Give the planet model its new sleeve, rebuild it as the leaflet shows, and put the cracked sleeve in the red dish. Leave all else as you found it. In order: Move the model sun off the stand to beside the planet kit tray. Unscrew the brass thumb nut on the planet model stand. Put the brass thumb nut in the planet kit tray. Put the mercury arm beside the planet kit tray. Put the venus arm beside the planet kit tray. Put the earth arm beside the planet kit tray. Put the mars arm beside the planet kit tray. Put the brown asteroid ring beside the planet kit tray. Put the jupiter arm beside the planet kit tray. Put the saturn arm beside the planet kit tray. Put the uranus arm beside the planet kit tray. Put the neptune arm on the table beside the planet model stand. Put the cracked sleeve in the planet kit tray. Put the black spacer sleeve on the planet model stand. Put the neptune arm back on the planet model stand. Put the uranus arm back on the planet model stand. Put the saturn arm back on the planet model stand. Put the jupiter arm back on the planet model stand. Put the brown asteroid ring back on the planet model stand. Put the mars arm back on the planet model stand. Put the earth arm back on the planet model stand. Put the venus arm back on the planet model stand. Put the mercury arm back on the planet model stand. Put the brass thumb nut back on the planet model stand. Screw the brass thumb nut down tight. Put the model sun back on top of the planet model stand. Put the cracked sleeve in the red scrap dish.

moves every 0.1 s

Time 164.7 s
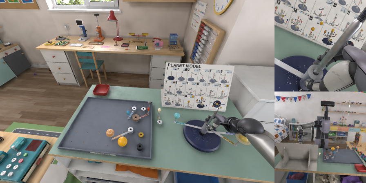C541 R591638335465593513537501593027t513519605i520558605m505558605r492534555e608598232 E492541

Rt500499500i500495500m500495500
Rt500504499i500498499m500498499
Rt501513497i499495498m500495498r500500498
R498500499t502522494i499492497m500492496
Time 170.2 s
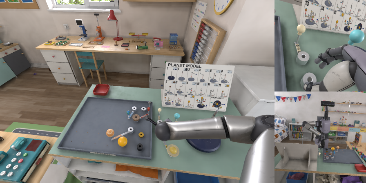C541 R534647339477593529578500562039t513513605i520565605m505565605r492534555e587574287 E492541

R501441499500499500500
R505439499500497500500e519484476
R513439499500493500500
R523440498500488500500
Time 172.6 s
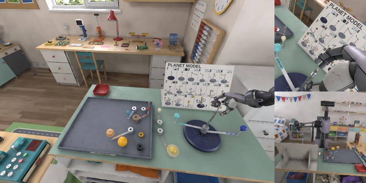C541 R591609335463593494485500599039t513513605i520565605m505565605r492534555e609588244 E492541

R498553499
R499554499
R499553500
R499552500
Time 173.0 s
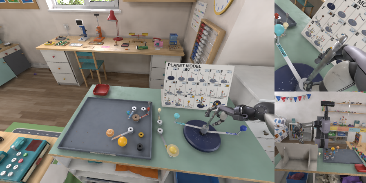C541 R591629335463593494485500599039t513513605i520565605m505565605r492534555e609591241 E492541

R499548500
R499539499
R499527499
R499515499
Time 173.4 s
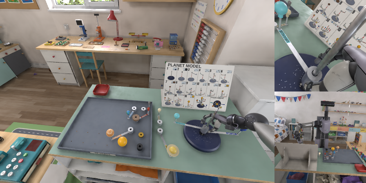C541 R591642335463593494485500599039t513513605i520565605m505565605r492534555e609591241 E492541

hold
hold
hold
Rt500504500i500496500m500496500
Rt500505500i500495500m500495500
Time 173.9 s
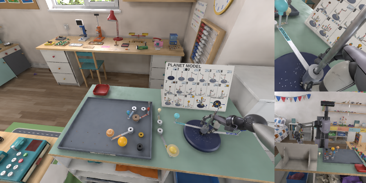C541 R591643335463593494485500599036t513515605i520563605m505564605r492534555e609591242 E492541

Rt500505500i500495500m500495500
Rt500505500i500495500m500495500
Rt500504500i500495500m500495500
Rt500505500i500495500m500495500
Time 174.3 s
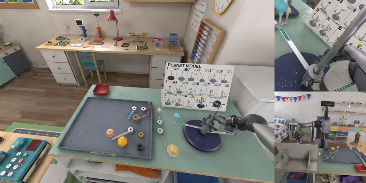C541 R591643335463593494485500599026t513519605i520557605m505558605r492534555e609591242 E492541

Rt500499500i500494500m500495500
Rt500506499i499497499m500498499
Rt501515496i499494498m500495497r500500498
Rt502524493i498491497m500491496
R499497500t502524492i498490497m500490496r500500497
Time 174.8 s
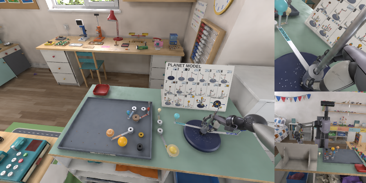C541 R591643335463593494485500599023t513521605i520556605m505557605r492534554e609591242 E492541

R499485500t502524492i498489496m500489496
R499472500t502523492r500500498
R499460500r500500498
R499455500i499489497m499489496r500500498
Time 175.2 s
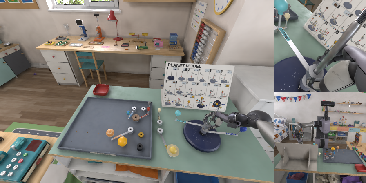C541 R591635335463593494485500599022t513521604i520556605m506557605r492534551e609591241 E492541

R499453501
R499453501r500500498
R499452501
R499452501
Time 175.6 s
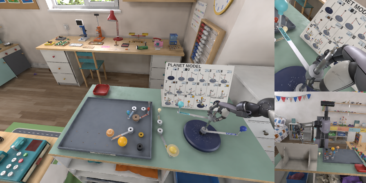C541 R591619335463593494485500599022t513521604i521556605m505557605r492534549e609590241 E492541

R499452501r500501498
R499452501
R499451501
R495455501
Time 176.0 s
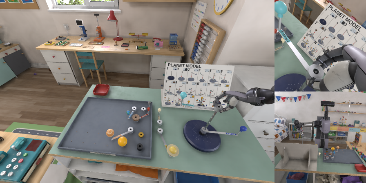C541 R591602335463593494485500599022t513521604i521556605m505557605r492535547e609586245 E492541

R477472502r499501499
R458494504
R443516506
R437530506
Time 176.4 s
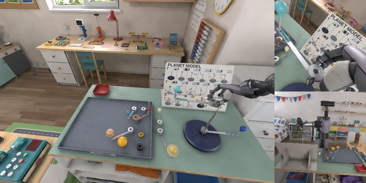C541 R579597337463593494485500599022t513522604i521556605m505557605r491536546e609583247 E492541

R434537506
R434538506
R434539506
R434539506
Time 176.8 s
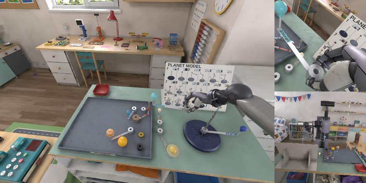C541 R556611339463593494485500599022t513522604i521556605m505557605r491536546e608580252 E492541

R433540506
R433540506
R433540505
R435540505
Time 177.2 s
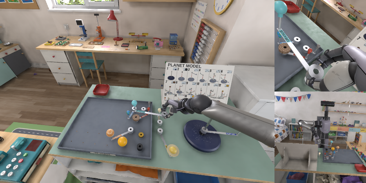C541 R532625341463593494485501599022t513522604i521556605m505557605r491536546e602572266 E492541

R442543505
R451547504e469505544
R466551502e475518534
R480552501
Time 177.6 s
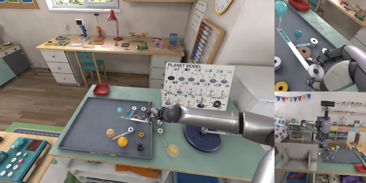C541 R515642342463593494485501599022t513522604i521556605m505557605r491536546e591572282 E492541

R492544500
R497534499
R499522499t501522492i498488496
R500515499
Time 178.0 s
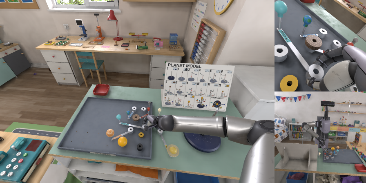C541 R512655343463593494485500599022t513522604i521556605m505557605r491536546e588579286 E492541

R500508500
hold
R499500500
hold
hold
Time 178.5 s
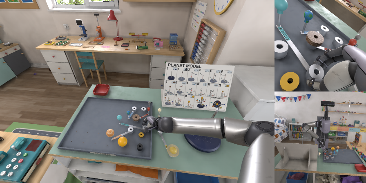C541 R513658343463593494485500599022t513521604i521555605m505557605r491536546e588581286 E492541

Rt501512497i499494498m500494498
Rt501500500i500500501m500499500
Rt500499500i500502500m500502500
Rt500498500i500503500m500503500
Rt500497500i500504500m500504500
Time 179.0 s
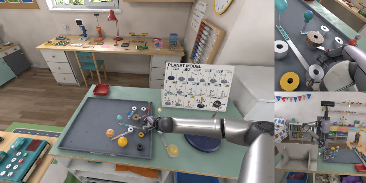C541 R513658343463593494485500599026t513519604i521557605m505559605r491536546e588581286 E492541

Rt500493500i500508500m500508500r500499502
Rm500506500r501498505
Rt500496500r501498506
Rt500499500i499502500r501499505
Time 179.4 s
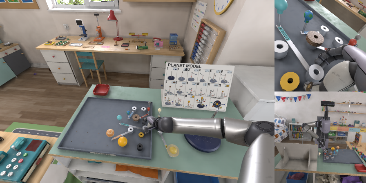C541 R513658343463593494485500599040t512513604i521565605m505565605r492534550e588581286 E492541

Rr500500504
R499491499r500500503
R499477499
R502460499
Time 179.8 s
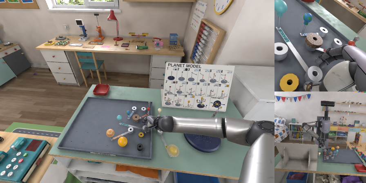C541 R512655343463593494485500599040t512513604i520565605m505566605r492534555e588579286 E492541

R507448499r500500501
R519443498500499500500
R535445496499498500500
R549451494499497500500
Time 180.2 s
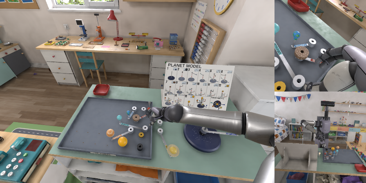C541 R519636342463593494484500599040t512513604i520565605m505566605r492534556e595570278 E492541

R558456493500496500500
R563460492500495500500
R564461492500495500500
R565461493499495500500
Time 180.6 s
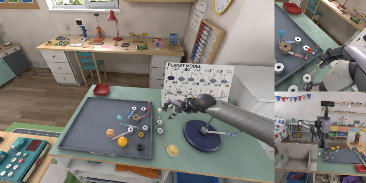C541 R541621340463593493480500598040t512513604i520565605m505566605r492534556e605575260 E492541

R565461493499495500500
R566461493499495499500
R566462493500495499500
R566461493500496499500
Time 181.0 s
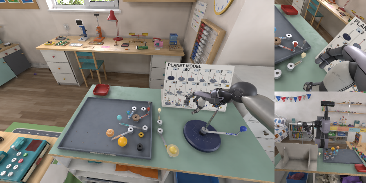C541 R564607338463593490474500596040t512513604i520565605m505566605r492534556e608582250 E492541

R566461493500496499500
R561467493499496499500
R551476495
R535487496499498500500
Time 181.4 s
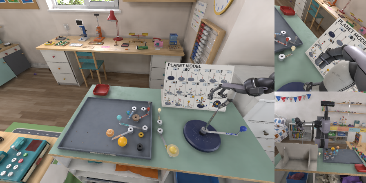C541 R586595336464593488469500595040t512513604i520565605m505566605r492534556e608581250 E492541

R518494498
hold
R500499500500500499500
hold
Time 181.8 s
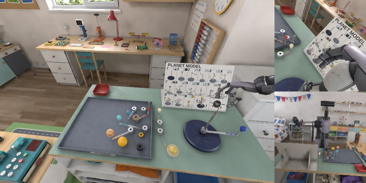C541 R591594335464592488468500595040t512513604i520565605m505566605r492534556e608580250 E492541

hold
R499512500
R499526500
R499540499
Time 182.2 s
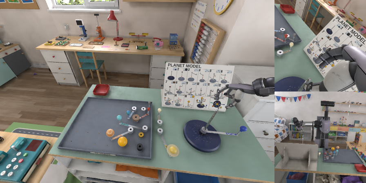C541 R591598335464593488468500595040t512513604i520565605m505566605r492534556e608582250 E492541

R499546499
R499549499
R499550499
R499550499
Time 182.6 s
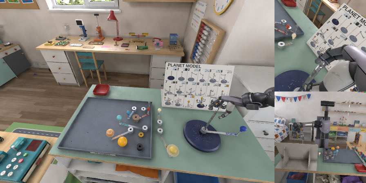C541 R591615335464593488468500595040t512513604i520565605m505566605r492534556e609587246 E492541

R499550500e501501496
R499550500e500499499
R500549500
R500546499
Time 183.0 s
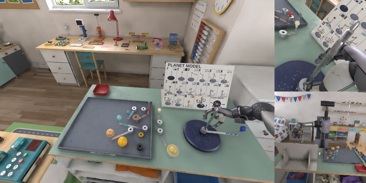C541 R591633335464593488468500595040t512513604i520565605m505566605r492534556e609587246 E492541

R500543499
R499534499
R499524500
R499513500
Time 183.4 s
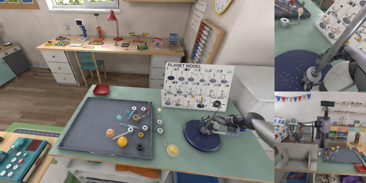C541 R591647335464593488468500595040t512513604i520565605m505566605r492534556e608586248 E492541

hold
R499501499
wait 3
Rt500504500i500496500m500496500
Rt500505500i500495500m500495500
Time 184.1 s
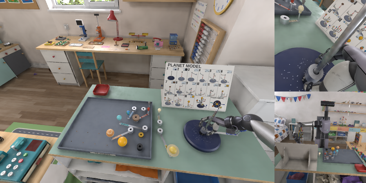C541 R591648335464593488468500595039t512513604i520565605m505565605r492534556e608585249 E492541

Rt500505500i500495500
Rt500505500i500495500m500495500
Rt500504500i500495500m500495500
Rt500504500i500495500
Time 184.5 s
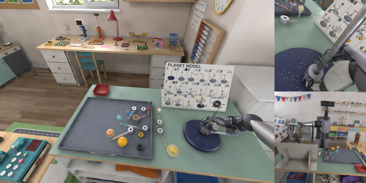C541 R591648335464593488468500595027t513519605i520558605m505559605r492534556e608585249 E492541

Rt500499500i500495500m500495500
Rt500504499i500498499m500498499
Rt501513497i499494498m500495498r500500498
Rt502522493i499491497m500492496
R499497499t502523493i499490497m500491496r500500497
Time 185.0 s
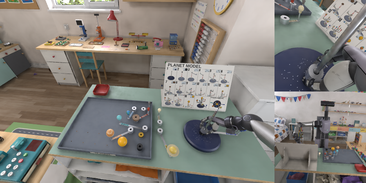C541 R591648335464593488468500595023t513521604i520556605m505557605r492534554e608585249 E492541

R499485500t502523493i499489497m500490496
R499472500t502521493m500489496r500500498
R499460500r500500498
R499454500t502522493r500500498
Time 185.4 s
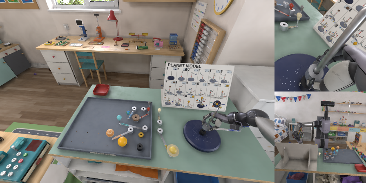C541 R591639335464593488468500595022t513521604i521556605m506557605r492534551e609587246 E492541

R499452500
R499452500r500500498
R499452500
R499452500
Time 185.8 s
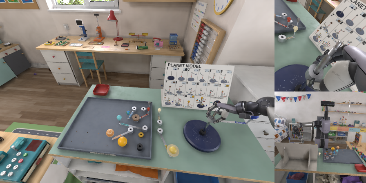C541 R591622335464593488468500595022t513521604i521556605m506557605r492534549e609587245 E492541

R499452501r500501498
R499452501
R499452501
R499453500
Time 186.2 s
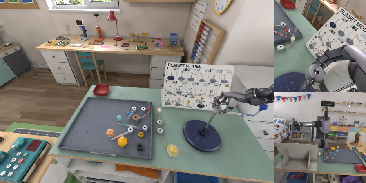C541 R591605335464593488468500595022t512521604i521556605m506557605r492535548e609584247 E492541

R498452501500501500500t503522493r500501499
R496452501500503500500
R489454505500512500500
R481461510500521500500
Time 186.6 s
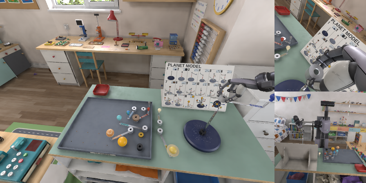C541 R589588336463593491477500597022t513521604i521556605m506557605r492536547e608579250 E492541

R473478515499531499500
R468497517500537499500
R466517518500540500500
R465531519501541500500
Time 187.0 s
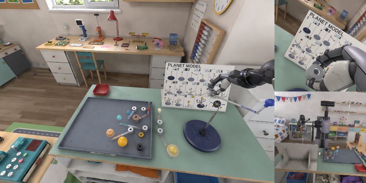C541 R578589343464593507522501598022t513521604i521556605m506557605r492536547e608579251 E492541

R464541519501541500500
R463546519501541500500
R463548519501541501500
R464549519501541501500
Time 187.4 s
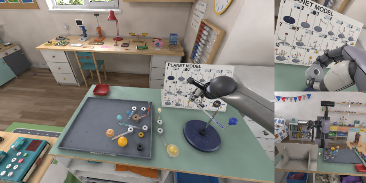C541 R566605351472593524567501575022t513521604i521556605m506557605r492536547e606574258 E492541

R468553518501537500500
R472556515501532500500
R480558511501524500500
R486558506501516500500
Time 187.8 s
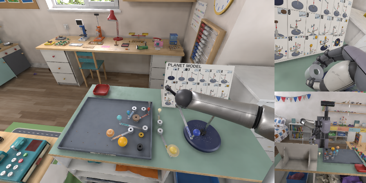C541 R557626356483593533589500545022t513521604i521556605m506557605r492536547e595566276 E492541

R492556503500509500500
R496554501500505500500
R498553500t504522493i498489497m499489496e489519516
R499551499
